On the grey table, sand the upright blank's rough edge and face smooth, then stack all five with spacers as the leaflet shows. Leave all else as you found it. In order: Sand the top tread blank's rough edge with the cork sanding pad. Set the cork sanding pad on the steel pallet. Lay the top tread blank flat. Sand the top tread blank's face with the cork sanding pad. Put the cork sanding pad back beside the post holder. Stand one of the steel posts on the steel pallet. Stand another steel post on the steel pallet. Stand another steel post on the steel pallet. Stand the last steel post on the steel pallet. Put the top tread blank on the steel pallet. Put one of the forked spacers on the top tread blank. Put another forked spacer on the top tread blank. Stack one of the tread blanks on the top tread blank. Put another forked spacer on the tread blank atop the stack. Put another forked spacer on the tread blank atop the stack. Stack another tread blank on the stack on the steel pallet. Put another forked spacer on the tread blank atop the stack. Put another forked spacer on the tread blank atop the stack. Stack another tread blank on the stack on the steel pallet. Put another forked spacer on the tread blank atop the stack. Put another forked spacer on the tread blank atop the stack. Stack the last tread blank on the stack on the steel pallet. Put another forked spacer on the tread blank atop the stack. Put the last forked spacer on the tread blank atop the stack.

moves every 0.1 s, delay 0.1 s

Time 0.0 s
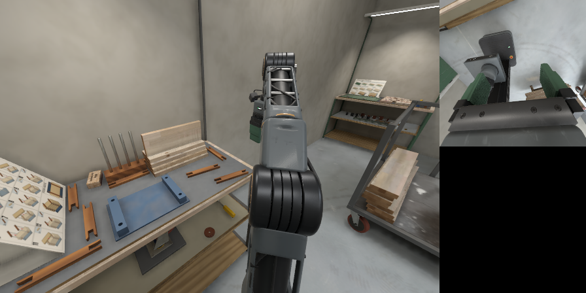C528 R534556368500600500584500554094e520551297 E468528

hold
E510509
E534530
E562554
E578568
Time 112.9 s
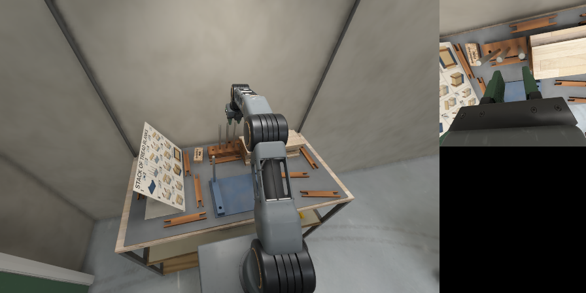C546 R516636427494597525598501521035e525573330 E488546

R506515514
R501509505
R500503502
R500501500
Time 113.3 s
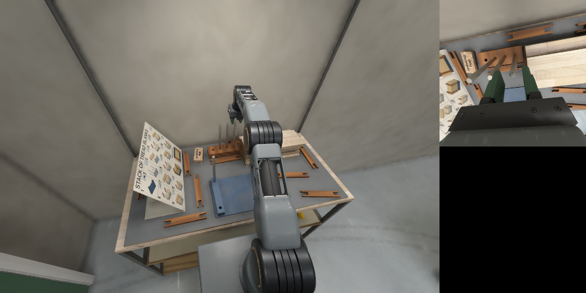C546 R519640433494596526598500522035e527584336 E488546

hold
hold
hold
R500507500
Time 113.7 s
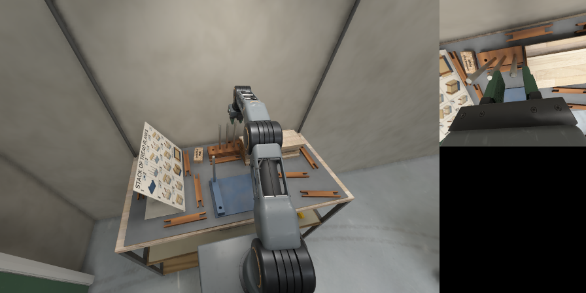C546 R519641433494596526598500521035e527583336 E488546

R500515500501500500500
R500521501
R500523503
R499521503
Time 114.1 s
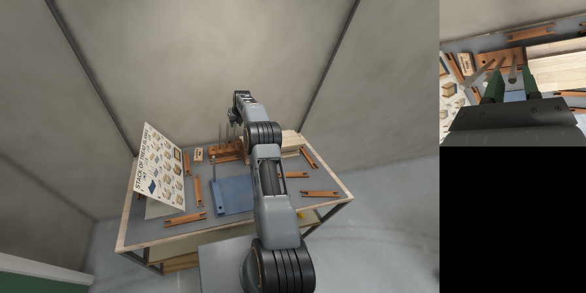C546 R519647433494596527598500521035e527584337 E488546

R499517502
R500508501
hold
R500500500
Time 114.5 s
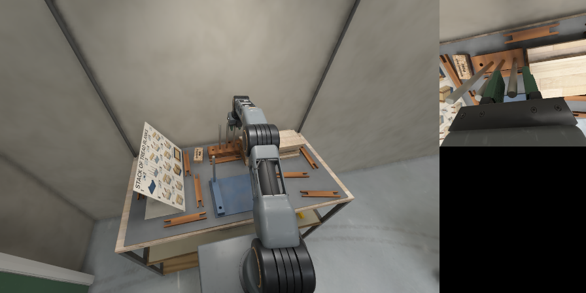C546 R519653434494596527598500521035e526588338 E488546

R500500500500500500464
hold
R500500500
hold
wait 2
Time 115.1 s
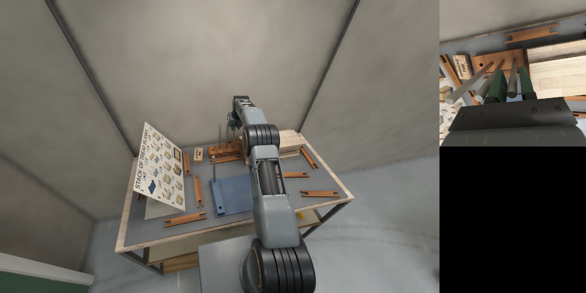C546 R518653434494596527598500521021e526588338 E488546

hold
hold
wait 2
R500493500
R500486500
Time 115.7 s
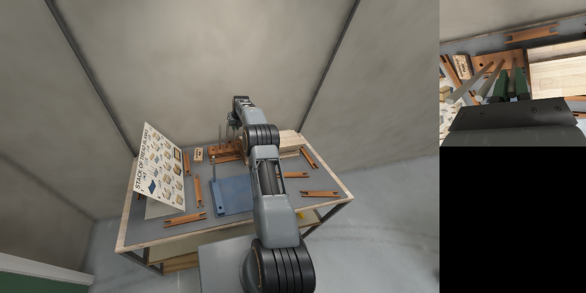C546 R518653434494596527598500521013e526588338 E488546

R500477500
R501474499
R503473493
R505477485
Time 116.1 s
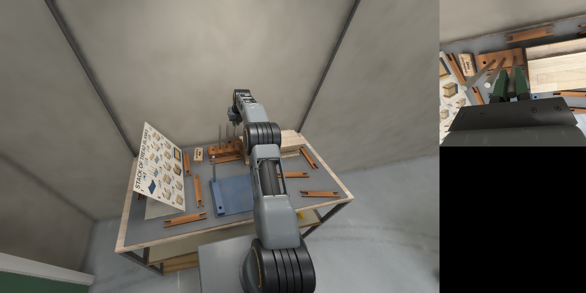C546 R519643434494596527598500521013e527585337 E488546

R510482471
R514488457
R516491449
R516492447
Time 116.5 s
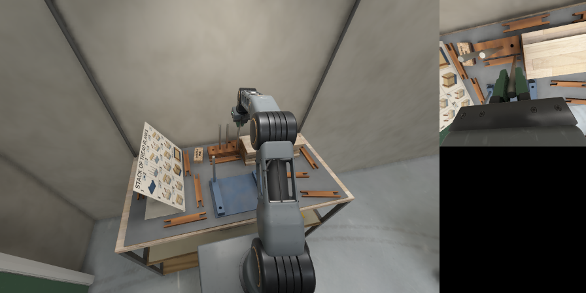C546 R523637420494596528598499521013e529569327 E488546

R519496448
R524499450
R531503455
R537507461
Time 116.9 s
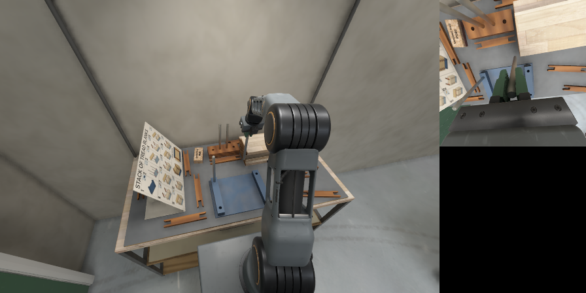C546 R532636399494596528598499521013e532553310 E488546

R538509466
R534510470
R522511480499500500500
R510512491
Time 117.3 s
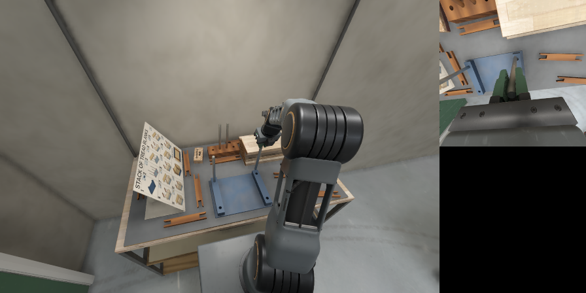C546 R547640385494596528598500521013e537548301 E488546

R503509498
hold
hold
hold
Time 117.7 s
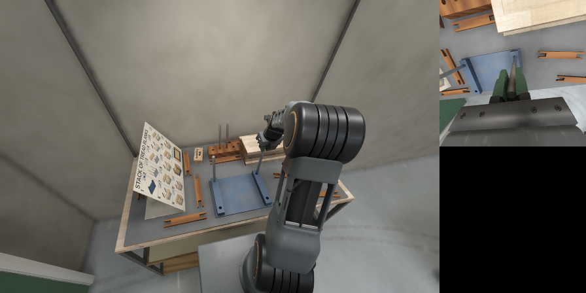C546 R548643383494596527598500521013e538548301 E488546

hold
R499501501
R499503501
R499505501
R499505500
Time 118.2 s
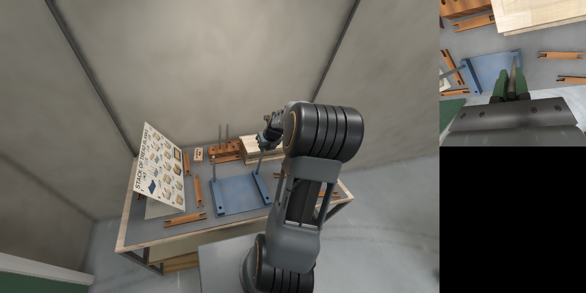C546 R548644384494596527598500521013e538549301 E488546

R499505500
R500505500
R500506500
R500500500
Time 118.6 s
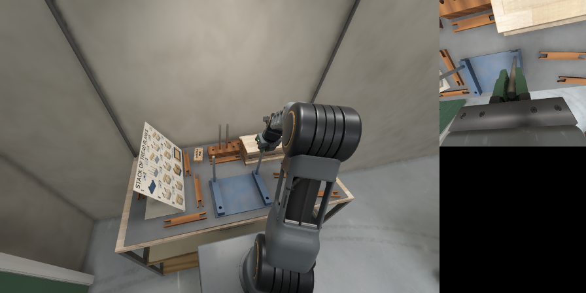C546 R548645384494596527598500521013e538549303 E488546

hold
hold
R500500500
hold
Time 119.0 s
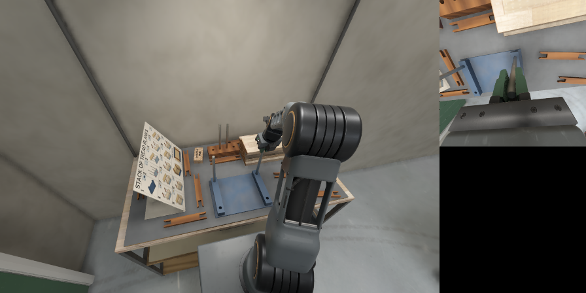C546 R548645384494596527598500521013e538549302 E488546

hold
hold
R500498500
R500495500
R500494500
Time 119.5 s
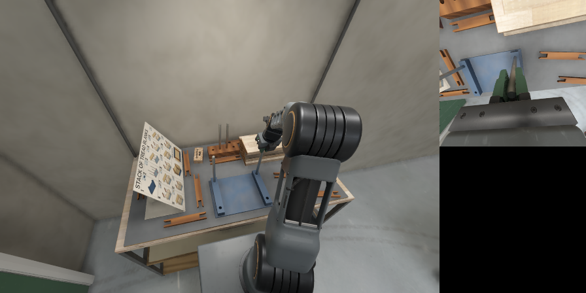C546 R548645384494596527598500521013e538549302 E488546

R500494500
hold
hold
hold
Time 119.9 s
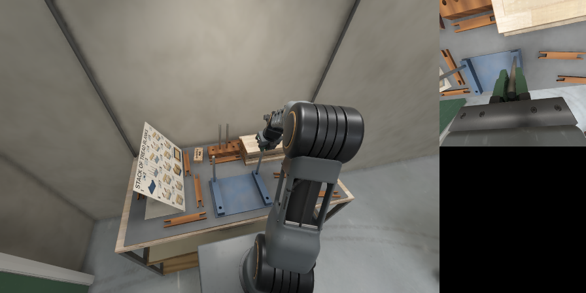C546 R548643384494596527598500521013e538549301 E488546

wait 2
R500501500
R500503499
R501504499
R501505499
R500506500
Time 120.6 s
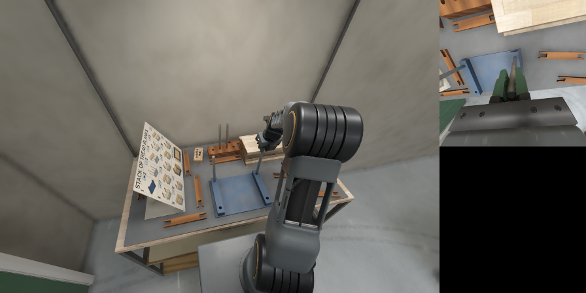C546 R548645384494596527598500522013e538549302 E488546

R500506500
R500505500
R500505500
R500505500
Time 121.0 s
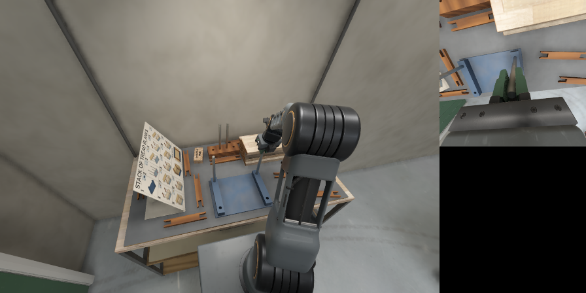C546 R548647384494596526598500521013e538550303 E488546

R500506501501500500500
R500506501
R500505501
R500505501
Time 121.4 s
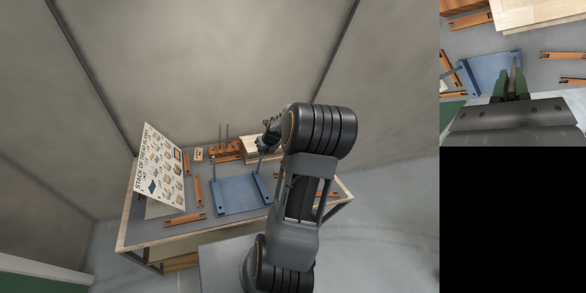C546 R548650384494596526598500521013e538550305 E488546

R500505500
R500505500
R500506501
R500506501
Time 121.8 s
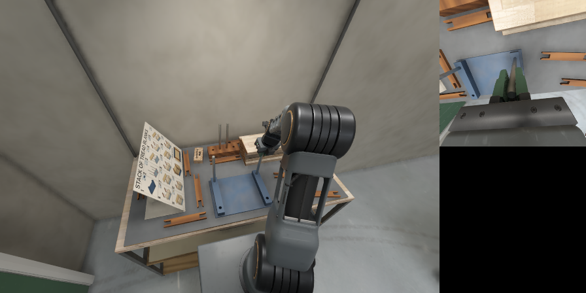C546 R548652384494596527598500521013e539551306 E488546

R500504501
hold
hold
R500501501501500500522
hold
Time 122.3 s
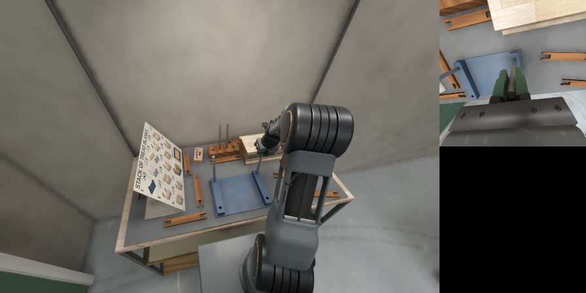C546 R548653384494596527598500521013e539552307 E488546

hold
R500501500
R500500499500500500500
hold
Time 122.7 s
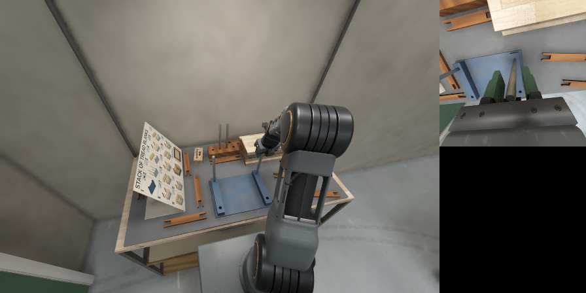C546 R548654384494596527598500521035e539552307 E488546

hold
hold
hold
hold
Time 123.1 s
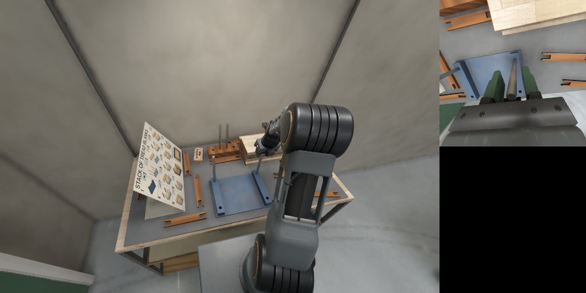C546 R548654384494596527598500521035e539552307 E488546

hold
R500493499
R500485499
R500474498
R497466499
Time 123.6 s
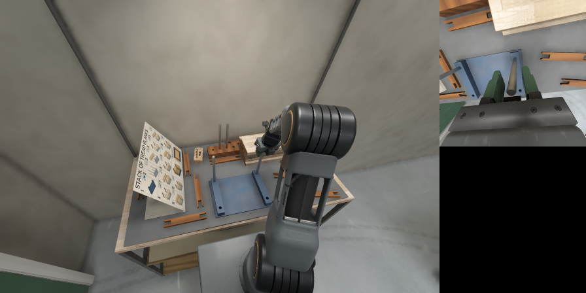C546 R548650383494596527598500521035e538550305 E488546

R488466508
R476473519
R466482530499500500500
R460489535
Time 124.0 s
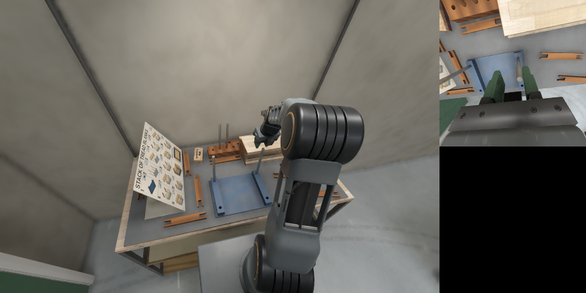C546 R543637387494596527598500521035e536548301 E488546

R458495538499500500500
R458498539499500499500
R457500539498500499500
R457501539
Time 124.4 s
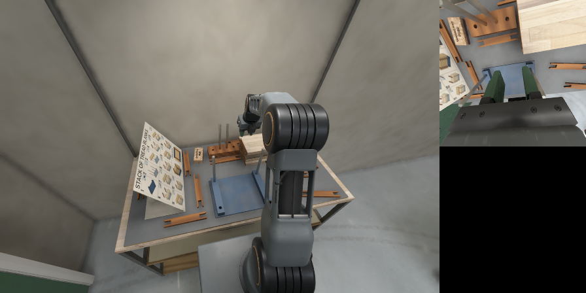C546 R526634402495597525598500521035e530554311 E488546

R458502539499499500500
R457504538499500500500
R459506536499500500500
R463509532
